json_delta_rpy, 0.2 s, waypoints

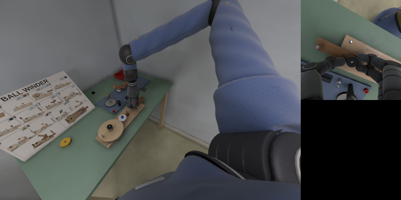R 625 -168 37, 0 1 -100, -82 58 1, 27, tips 0 -26 159, 15 24 160, -15 24 160. Base. Camera 129 -42 576, 63 -32 -70, -45 -89 0

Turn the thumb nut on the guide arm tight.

{"arm": {"position": {"x": 0.0, "y": 0.4, "z": -0.9}, "rotation": {"roll": 0.2, "pitch": -0.1, "yaw": 44.5}, "thumb": {"thumb_x": 0.0, "thumb_y": 0.1, "thumb_z": 0.1}, "index": {"index_x": 0.0, "index_y": -0.8, "index_z": -0.2}, "middle": {"middle_x": 0.0, "middle_y": -0.8, "middle_z": -0.2}}}
